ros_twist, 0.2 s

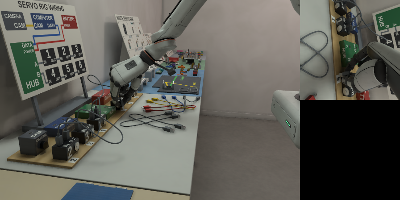R 730 -161 46, 33 -33 -88, 71 71 0, 0, tips 23 56 176, 31 82 177, 8 53 98, -14 52 85, -30 52 79. Base. Camera 396 795 344, 21 -94 -28, -98 -22 1

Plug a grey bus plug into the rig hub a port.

twist: {linear: {x: -0.030, y: 0.030, z: 0.041}, angular: {x: -0.04, y: 0.03, z: -0.09}}
gripper: {position: 0.000}
thumb: {thumb_x: 0.000, thumb_y: 0.000, thumb_z: 0.000}
index: {index_x: 0.000, index_y: 0.000, index_z: 0.000}
middle: {middle_x: 0.000, middle_y: 0.000, middle_z: 0.000}
ring: {ring_x: 0.000, ring_y: 0.000, ring_z: 0.000}
little: {little_x: 0.000, little_y: 0.000, little_z: 0.000}
cmd_vel: {linear: {x: 0.000, y: 0.000}, angular: {z: 0.00}}
